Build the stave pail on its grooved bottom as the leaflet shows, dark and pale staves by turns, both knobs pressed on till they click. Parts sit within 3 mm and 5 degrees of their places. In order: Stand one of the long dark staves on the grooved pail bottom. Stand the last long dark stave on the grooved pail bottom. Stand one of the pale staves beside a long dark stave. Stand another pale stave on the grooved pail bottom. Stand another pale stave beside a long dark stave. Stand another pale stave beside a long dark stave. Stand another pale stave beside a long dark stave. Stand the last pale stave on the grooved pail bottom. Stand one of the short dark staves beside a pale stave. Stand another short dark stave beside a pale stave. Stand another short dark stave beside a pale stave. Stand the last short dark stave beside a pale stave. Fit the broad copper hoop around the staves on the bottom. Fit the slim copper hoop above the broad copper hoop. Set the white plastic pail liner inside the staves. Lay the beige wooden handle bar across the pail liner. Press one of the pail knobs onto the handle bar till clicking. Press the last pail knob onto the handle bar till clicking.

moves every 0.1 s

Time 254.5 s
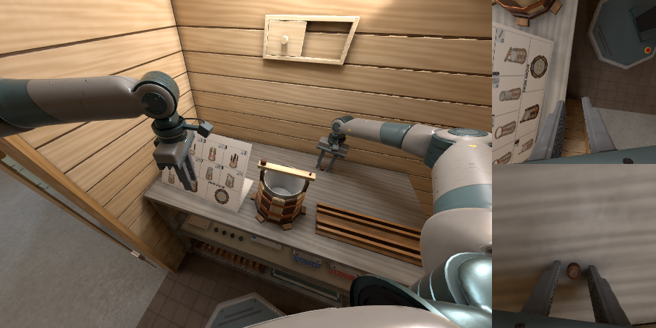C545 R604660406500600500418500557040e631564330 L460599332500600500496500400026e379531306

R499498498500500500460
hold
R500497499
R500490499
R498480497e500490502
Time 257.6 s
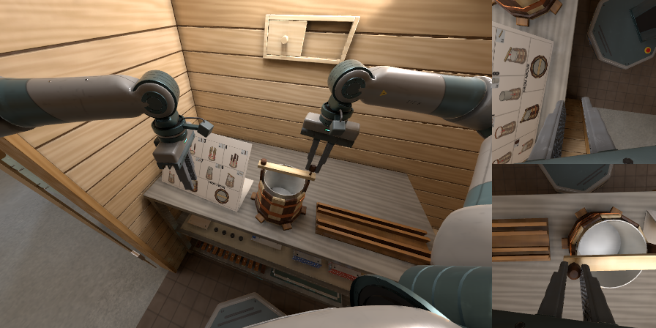C545 R556598347500600500412500548020e637539324 L460598332500600500496500400026e379531306

R499513499
R499511498
R499510498
R499509498
R499509498
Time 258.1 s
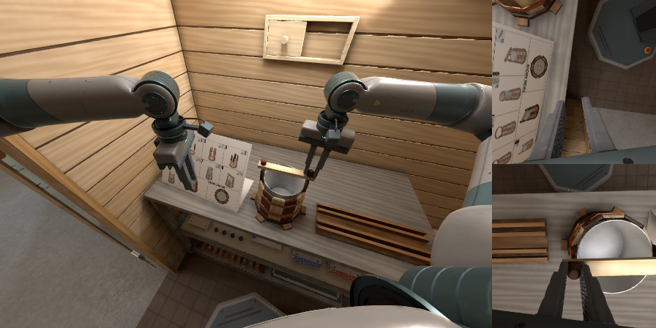C545 R556603347500600500412500548020e637540324 L460598332500600500496500400026e379531307

R499509498
R500510498500500500500
R500508499
R500505498 L500500500
R500502498
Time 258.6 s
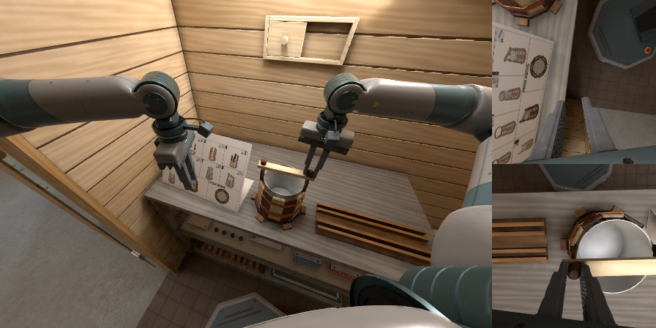C545 R556603348500600500412500548020e637541325 L460599333500600500496500400026e379532307

R500501498
hold
hold
hold
R499499499
hold
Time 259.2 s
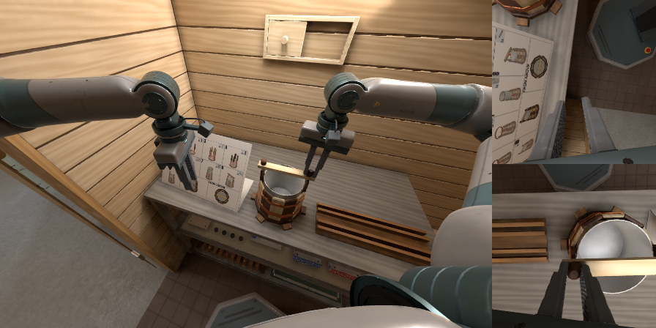C545 R556603347500600500412500548020e637541324 L460599332500600500496500400026e379531307

hold
hold
R499499498500500500522
hold
hold
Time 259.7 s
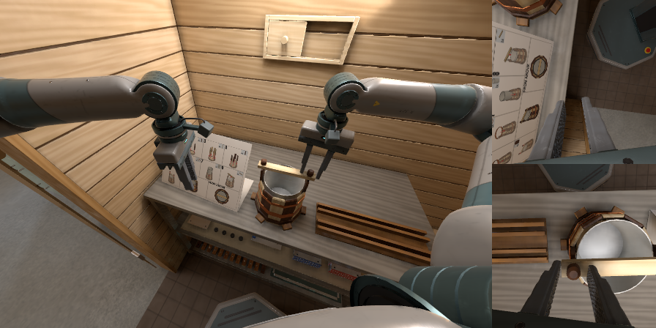C545 R555603347500600500412500548042e637541324 L460599332500600500496500400026e379531307

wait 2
R500495498
R500489498
R501482498
R502477497
R510479491
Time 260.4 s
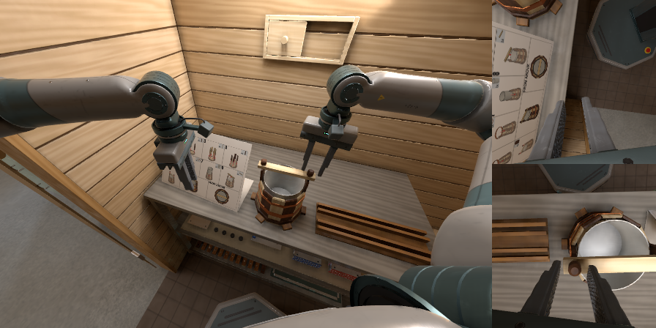C545 R556599347500600500412500548042e637539324 L460599332500600500496500400026e379531307

R522484484
R538491475
R551497467
R558501463
R558504464
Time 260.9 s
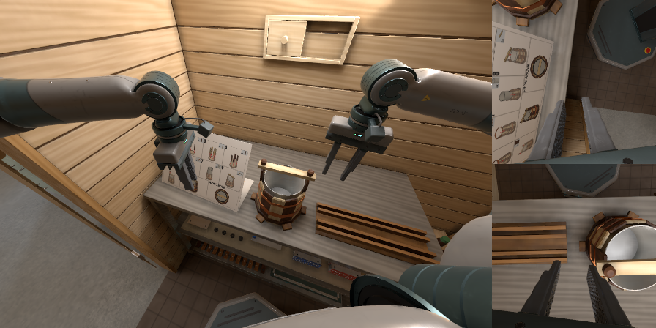C545 R572595337499600500412499548042e650542307 L460599332500600500496500400026e379531306

R547504470
R533504477
R519502486
hold
hold
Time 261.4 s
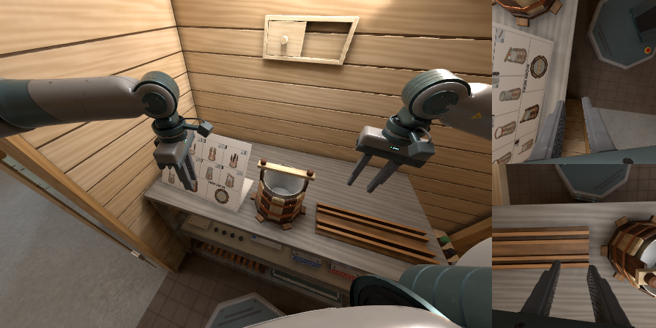C545 R585597329500600500412500548042e658548290 L459599333500600500496500400026e378532307

hold
hold
hold
hold
hold
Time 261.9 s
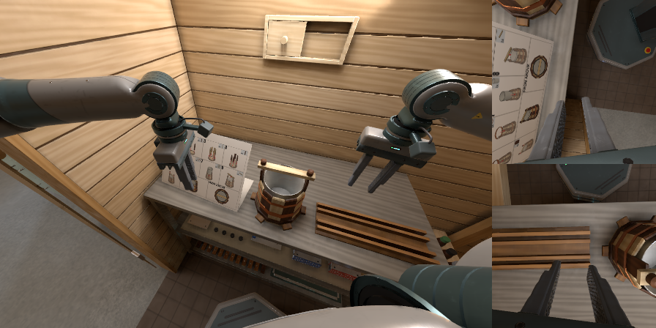C545 R586597329500600500412500548042e659548290 L459599332500600500496500400026e379531307

hold
hold
hold
hold
hold
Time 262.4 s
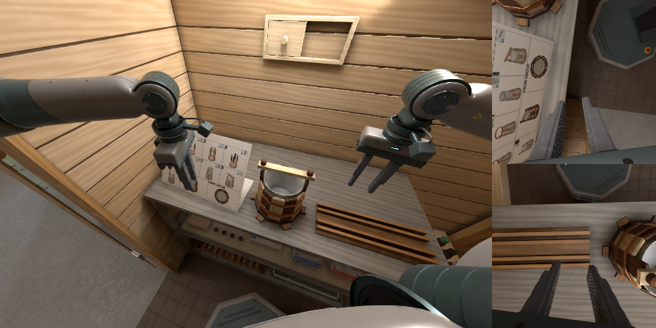C545 R586597329500600500412500548042e659548290 L460599332500600500496500400026e379531307

done
